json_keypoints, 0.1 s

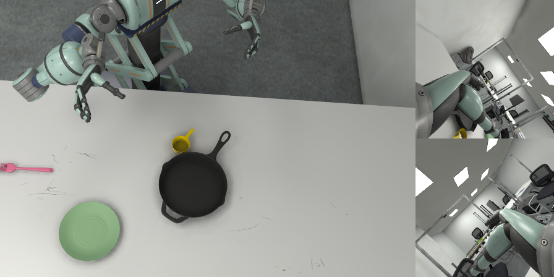R 451 -490 568, 100 -5 -2, -4 -99 16, 96, tips 15 -10 124, 21 104 125, 4 104 125, -12 103 122. L 458 78 368, -4 -100 4, -100 4 0, 96, tips 15 9 124, 21 -102 125, 4 -103 125, -12 -103 122. Camera 1009 -766 1685, -24 34 -91, 69 72 9
{"right": {"points": [330.9, -483.9, 570.4, 453.3, -432.5, 558.7, 448.1, -547.0, 576.8], "thumb": [15.0, -9.7, 123.8], "index": [21.1, 103.5, 125.0], "middle": [4.0, 103.8, 125.3], "ring": [-12.5, 103.4, 121.7]}, "left": {"points": [463.5, 197.9, 363.5, 400.5, 80.5, 368.1, 516.4, 75.6, 367.8], "thumb": [15.1, 9.2, 123.9], "index": [21.0, -102.2, 125.3], "middle": [4.0, -102.7, 125.3], "ring": [-12.5, -103.0, 121.6]}}

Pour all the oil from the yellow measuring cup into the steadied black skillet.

{"right": {"points": [342.5, -475.0, 569.1, 462.5, -425.2, 549.4, 462.2, -529.0, 574.6], "thumb": [15.0, -8.7, 123.8], "index": [21.1, 102.5, 124.9], "middle": [4.0, 101.8, 125.3], "ring": [-12.6, 102.7, 121.6]}, "left": {"points": [465.1, 197.5, 370.3, 410.1, 80.1, 372.5, 507.9, 75.2, 368.2], "thumb": [15.2, -1.8, 123.9], "index": [21.0, -91.3, 125.3], "middle": [4.0, -91.7, 125.3], "ring": [-12.5, -92.0, 121.6]}}
